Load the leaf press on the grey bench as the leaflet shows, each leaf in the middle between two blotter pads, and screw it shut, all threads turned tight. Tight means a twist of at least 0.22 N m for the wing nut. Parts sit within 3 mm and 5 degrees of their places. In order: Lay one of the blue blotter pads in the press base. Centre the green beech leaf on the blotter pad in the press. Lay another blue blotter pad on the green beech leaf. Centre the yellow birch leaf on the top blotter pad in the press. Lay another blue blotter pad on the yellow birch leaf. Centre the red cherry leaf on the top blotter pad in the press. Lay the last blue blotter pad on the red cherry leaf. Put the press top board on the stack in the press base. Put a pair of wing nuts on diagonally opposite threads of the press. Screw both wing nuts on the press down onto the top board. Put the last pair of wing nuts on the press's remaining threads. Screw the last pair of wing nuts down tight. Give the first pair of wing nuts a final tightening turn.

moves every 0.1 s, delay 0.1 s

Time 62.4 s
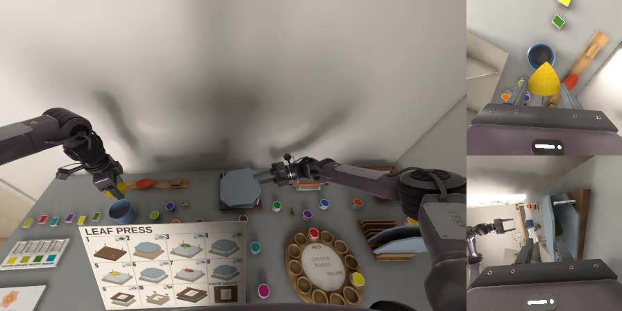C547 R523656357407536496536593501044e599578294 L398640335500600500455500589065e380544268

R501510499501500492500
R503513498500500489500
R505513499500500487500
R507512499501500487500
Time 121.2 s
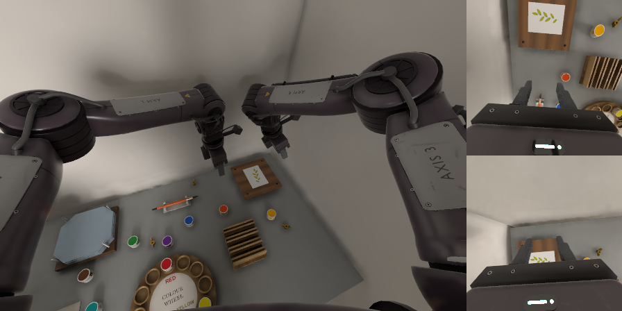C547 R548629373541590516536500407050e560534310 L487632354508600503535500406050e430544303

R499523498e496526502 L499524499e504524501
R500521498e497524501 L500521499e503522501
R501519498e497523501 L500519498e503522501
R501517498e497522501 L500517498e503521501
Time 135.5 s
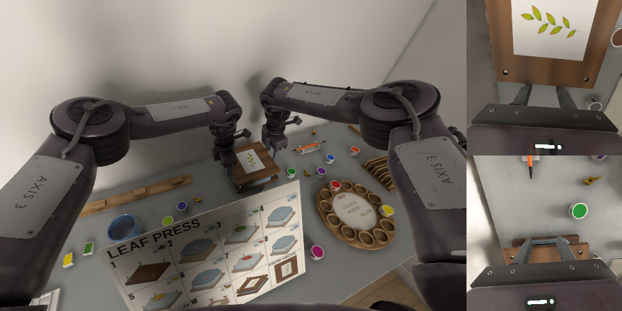C547 R540637376507600502537500407050e567543311 L493639357502600501538500407050e444547304

R494503484 L514499490
R494502483 L514498490
R493501486 L513498492
R492502490 L512498496
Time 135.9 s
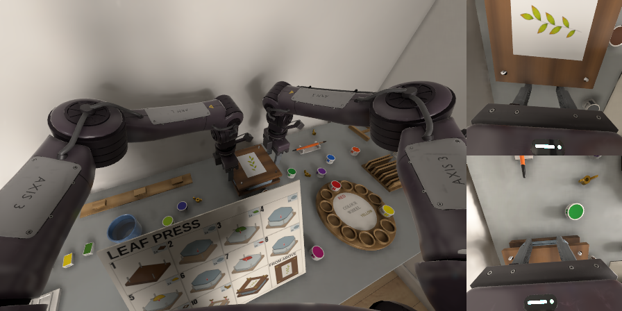C547 R541639373506600503537500407050e572543309 L495641354502600501538500407050e442548304

L510499500
R490501495
hold
hold
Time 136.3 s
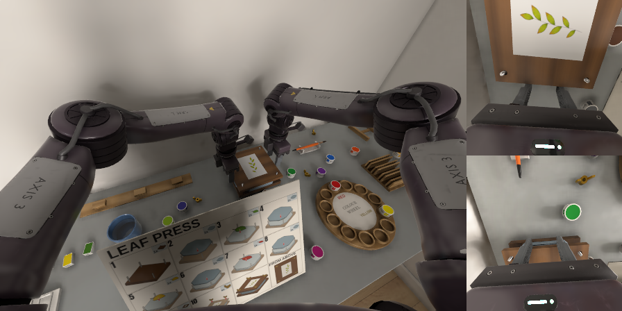C547 R542640371506600502537500407050e573543309 L495642353502600501538500407050e442548304

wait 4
R491500495 L508496500
R494500496 L506496499
R498499498 L502496498
R502497499 L498496497
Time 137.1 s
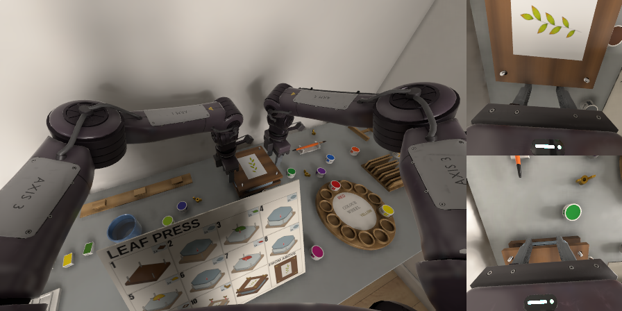C547 R542640371506600502538500407050e573543309 L495642353503600501538500407050e441548304

R505491500 L494492496
R508484501 L491488496
R506473497500502500500 L493480496
R502463491500504501500 L496475497
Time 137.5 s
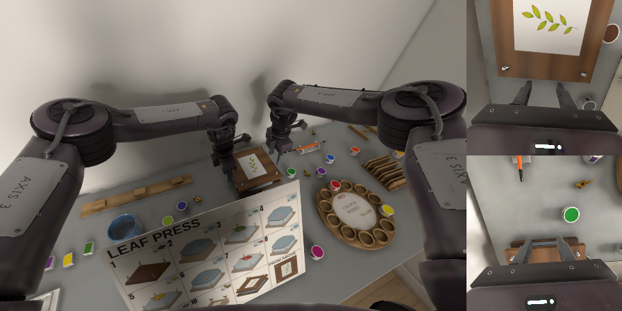C547 R544637372504600501538500408050e574542309 L493639352505600502538500407050e436547304

R499458481499508502500e515477490 L497477497e499485498
R498459473499511503500e517472487 L498484497e501486498
R498468475499509502500e514479488 L499491498
R498479481499507502500e507486492
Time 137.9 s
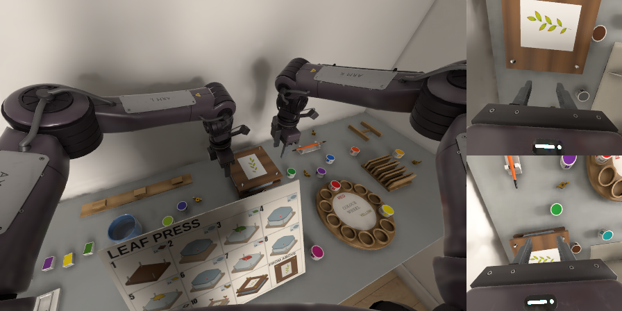C547 R544620365501600501528500404050e583531304 L492630351506600502538500407050e434540303

R498490491 L499500500
hold
hold
hold
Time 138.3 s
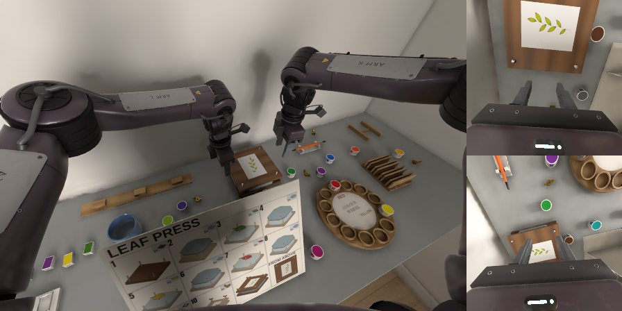C547 R543614361500600500522500402050e586527301 L492629352506600502538500407050e434540303

hold
hold
R499499498
hold
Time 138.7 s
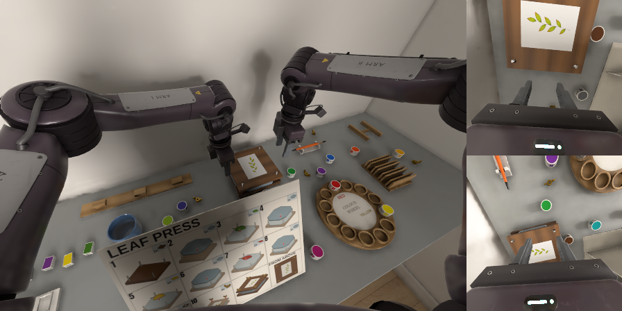C547 R543614361500600500522500402050e586527301 L492629352506600502538500407050e434540303

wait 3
R498499499
hold
L498499499
hold
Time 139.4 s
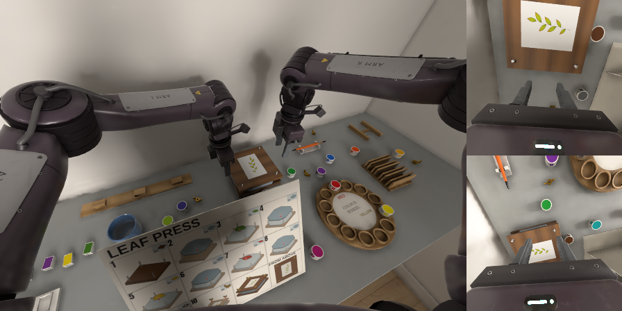C547 R543614361500600500522500402050e585527301 L492629352506600502538499407050e434540303

hold
B501499500
B503494498
B506486495
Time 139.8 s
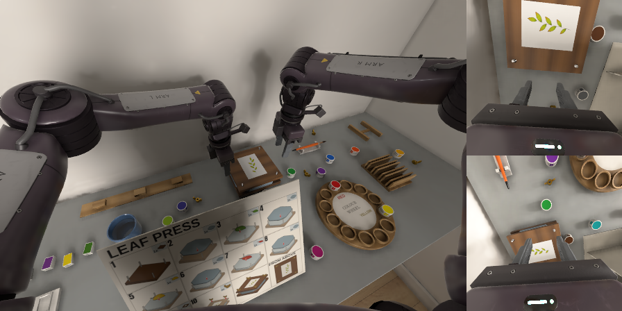C547 R543614361500600500522500402050e585527302 L492629352506600502538500407050e434540303

B509478492
B513471490
B516465487
B518459485
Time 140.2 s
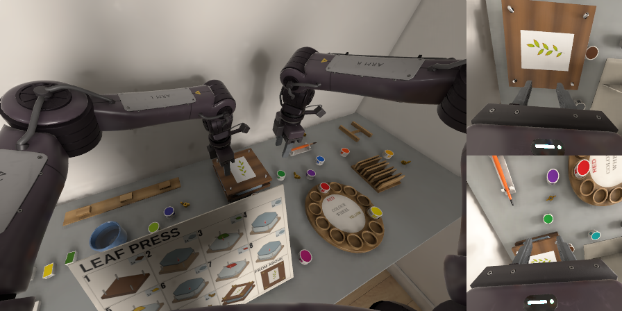C547 R543614361500600500522500402050e584527301 L492629352506600502538499407050e433540302

B520453484
L501499498 B523448482
B524445480
B525442479
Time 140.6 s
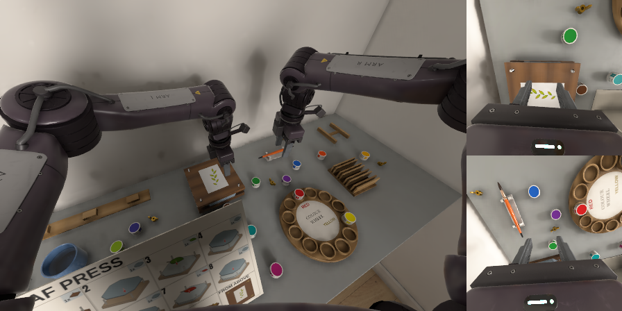C547 R543614361500600500522500402050e582527301 L492629352506600502538499407050e431540301

B526439479
B527437478
B528436477
B528436477
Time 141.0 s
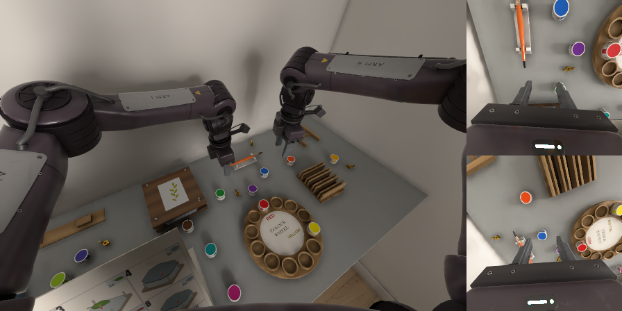C547 R543614361500600500522500402050e581527300 L492629352506600502538499407050e430540300

B527438478
B526440479
B525443480
B523446481
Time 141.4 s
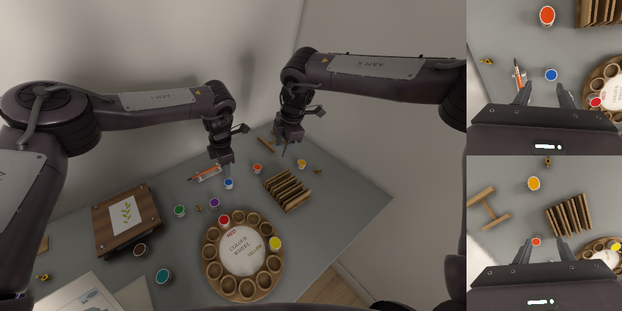C547 R543614361499600500522500402050e581527300 L492629351505600502538499407050e430540300

B521450483
B520455484
B517461486
B514468488
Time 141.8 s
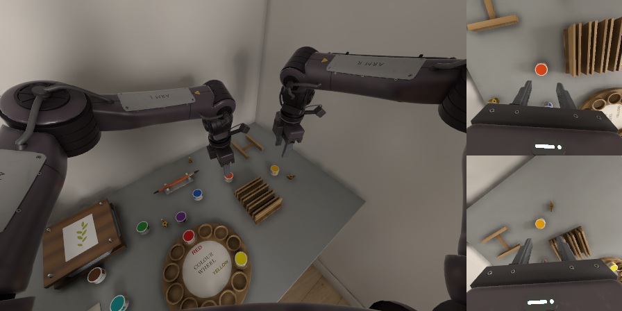C547 R543614361499600500522500402050e585527301 L492629351505600502538500407050e433540303

B511475491
R498498497 B509481493
B506488496
hold
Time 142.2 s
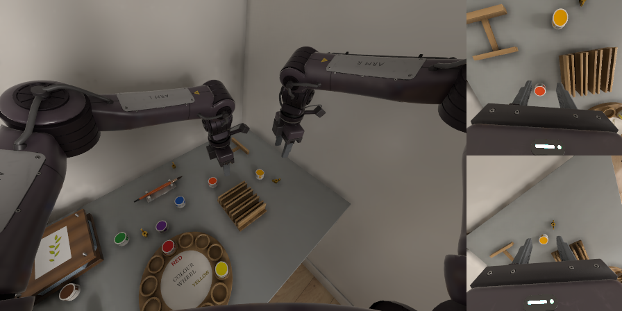C547 R542614361500600500522500402050e584527301 L491629351505600502538500407050e432540302

hold
hold
hold
hold
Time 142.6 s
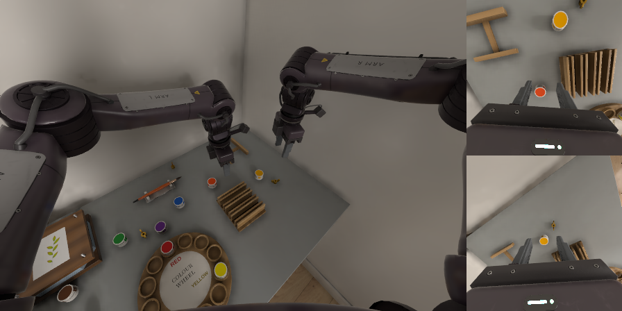C547 R543614361500600500522500402050e586527302 L492629352506600502538500407050e434540303

hold
hold
hold
hold
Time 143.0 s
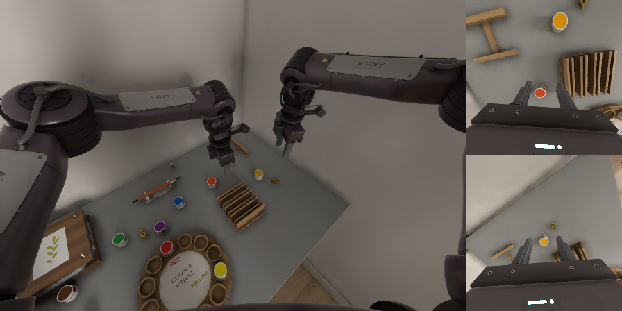C547 R543614361500600500522500402050e585527301 L492629352505600502538499407050e434540303

hold
R499505496 L491500501500493500500e499500500
R499513493500500500480 L480502505499485500480e495497499
R499523488 L465504510498473500500e487501498
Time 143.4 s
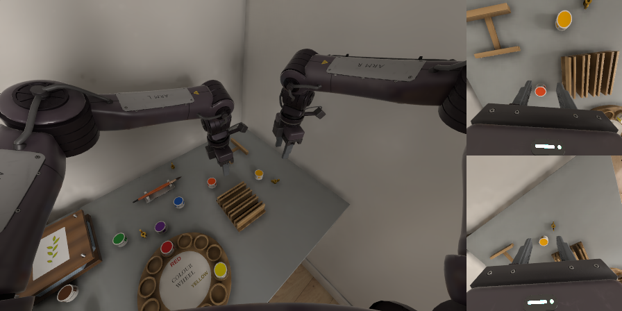C547 R543615360500600500522500402050e586527301 L491629352505600502541499409050e433540303

R498531484 L453504515498462501500
R498535483 L444506517498456501500e480508497
R498534483 L440507518498453501500e481506496
R498526486500501500500 L439506519499451501500e484510497
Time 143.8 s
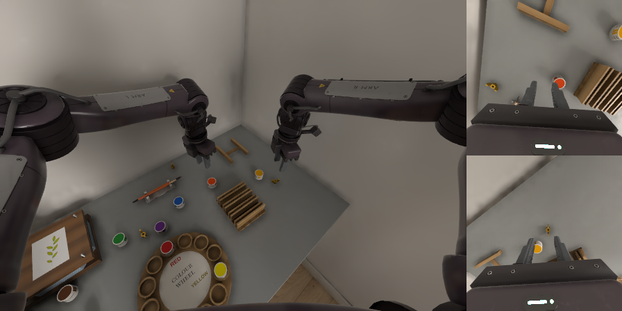C547 R543630354500600500522500402033e589533302 L469632359503600501587497450030e425541301

R499516491 L440506518499451502500e488514498
R499507496501500500500 L444506517499454502500e495514500
L449506515499459501500e500513501
L462504510500470501500
